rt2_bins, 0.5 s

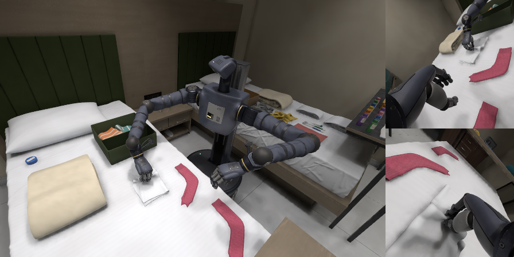R 618 -100 605, 2 7 -100, 20 98 7, 0, tips 15 35 125, 21 51 126, 5 50 125, -13 47 122, -28 49 109. L 531 290 800, 11 -13 -99, -62 76 -17, 38, tips 15 -20 124, 21 -73 125, 4 -73 125, -13 -74 122, -27 -76 109. Base. Camera 1055 478 1437, -68 -47 -56, -60 79 7

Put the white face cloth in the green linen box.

0 128 128 142 126 128 128 255 128 128 128 128 128 128 128 128 128 128 128 128 128 128 128 128 128 128 128 128 128 153 128 128 128 128 128 128 128 128 128 128 128 128 128 128 128 128 128 128
